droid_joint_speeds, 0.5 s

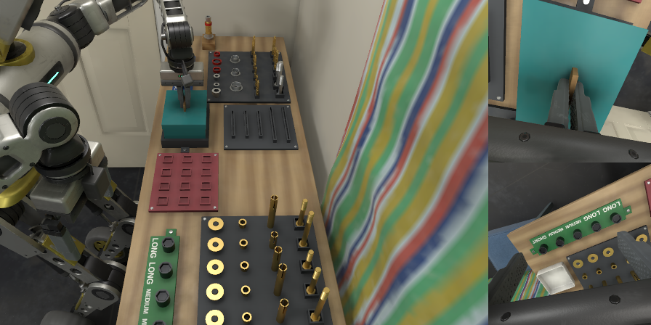R joints 126 68 -93 112 -65 113 -131, 342 -306 270, 0 0 -100, 0 100 0, 110. L joints 108 64 -107 131 -84 85 -12, 330 231 88, 0 0 -100, -98 -22 0, 5. Torso joints 338. Base. Camera 619 -616 777, -9 68 -72, 98 17 4

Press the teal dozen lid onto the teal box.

[0.00, 0.00, 0.00, 0.00, 0.00, 0.00, 0.00, 0.00, 0.00, 0.00, 0.00, 0.00, -0.01, 0.00, -0.01, 0.78, 0.002, 0.000, 0.000, 0.000]
